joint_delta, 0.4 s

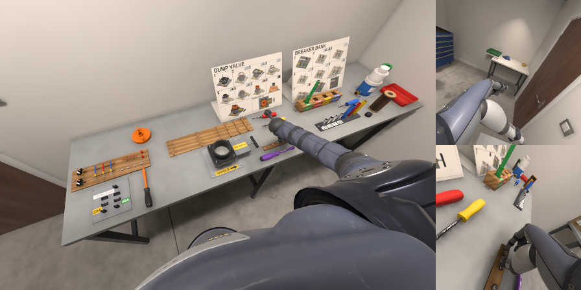R joints 15 46 -33 72 10 -80 110, 445 -544 882, 0 -6 -100, -1 -100 6, 8, tips 15 30 124, 15 63 125, 6 44 75, -10 40 66, -21 39 60. L joints -2 139 22 138 -97 103 14, 398 404 1463, 74 40 -54, 48 -88 0, 96, tips 15 12 123, 21 -106 124, 4 -106 125, -13 -107 122, -28 -104 102. Torso joints 918. Base. Head -22 57. Camera 115 -27 1615, 50 -21 -84, -38 -92 0

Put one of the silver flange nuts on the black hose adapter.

R500499499496499503500494t500505500i500496500m500500500r500500500l500500500 L498501501499501500501500 E501499
